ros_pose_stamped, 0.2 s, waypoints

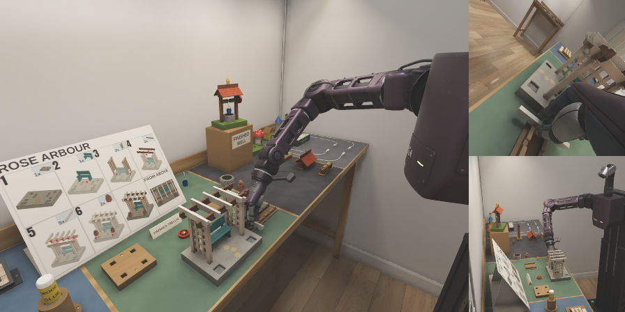R 450 -79 29, 4 11 -99, 34 93 12, 3, tips 12 31 105, 20 46 107, 6 47 106, -8 34 55, -18 33 50. Base. Camera 285 479 471, 33 -86 -38, -94 -35 -3
pose: {position: {x: 0.4504, y: -0.0786, z: 0.0294}, orientation: {x: 0.172, y: 0.983, z: 0.058, w: 0.012}}
gripper: {position: 0.0026}
thumb: {thumb_x: 0.0123, thumb_y: 0.0310, thumb_z: 0.1052}
index: {index_x: 0.0204, index_y: 0.0457, index_z: 0.1066}
middle: {middle_x: 0.0057, middle_y: 0.0467, middle_z: 0.1061}
ring: {ring_x: -0.0081, ring_y: 0.0339, ring_z: 0.0552}
little: {little_x: -0.0182, little_y: 0.0325, little_z: 0.0499}
base: {forward: 0.0000, left: 0.0000, turn_left: 0.000}

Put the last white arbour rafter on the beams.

pose: {position: {x: 0.4504, y: -0.0786, z: 0.0334}, orientation: {x: 0.173, y: 0.983, z: 0.057, w: 0.011}}
gripper: {position: 0.0000}
thumb: {thumb_x: 0.0142, thumb_y: 0.0490, thumb_z: 0.0974}
index: {index_x: 0.0183, index_y: 0.0360, index_z: 0.1021}
middle: {middle_x: 0.0052, middle_y: 0.0386, middle_z: 0.1012}
ring: {ring_x: -0.0081, ring_y: 0.0339, ring_z: 0.0520}
little: {little_x: -0.0177, little_y: 0.0332, little_z: 0.0465}
base: {forward: -0.0001, left: 0.0001, turn_left: 0.000}
